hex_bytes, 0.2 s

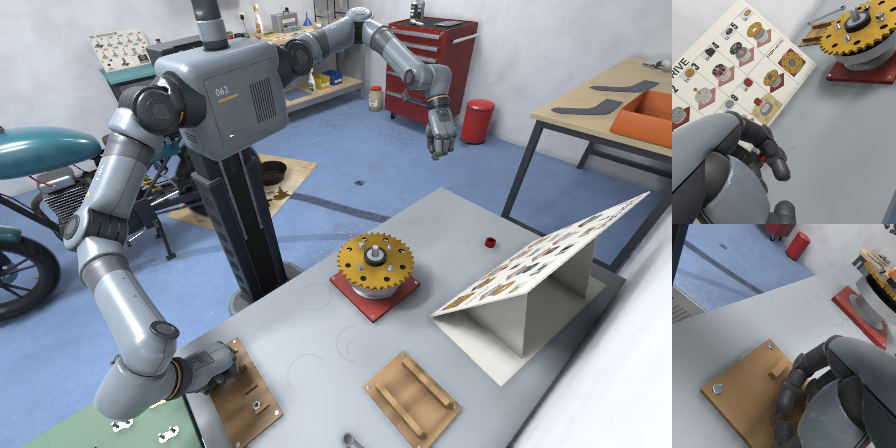R -282 660 283, 0 100 0, 62 0 79, 1, tips 17 33 108, 25 56 109, 6 44 69, -13 40 61. L 272 487 855, -1 100 0, -18 0 98, 8, tips 17 -29 108, 25 -63 109, 6 -44 75, -13 -40 67. Base. Camera 668, -4 66 75, 100 6 0

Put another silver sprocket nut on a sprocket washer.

7E483E75D80180082AFFF8008008008008008008008007EE8008007F4800800800800800800EB8800800800800800800800800800800800800800800800
